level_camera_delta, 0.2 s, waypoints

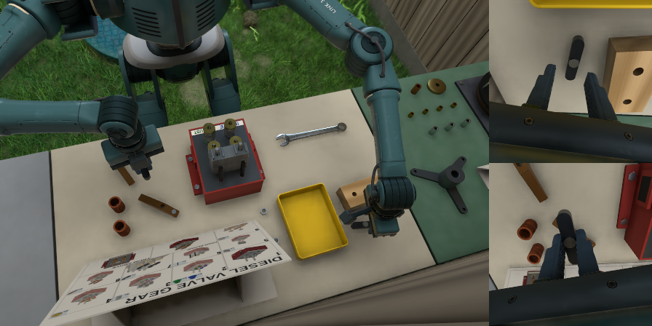R -194 742 338, -1 100 0, 91 1 42, 15. L 358 829 242, 16 99 2, -6 -1 100, 38. Base. Camera 881, 5 90 43, 100 -5 0

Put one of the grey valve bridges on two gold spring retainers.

R547486531500505499492 L499499499499500499500 B500500500
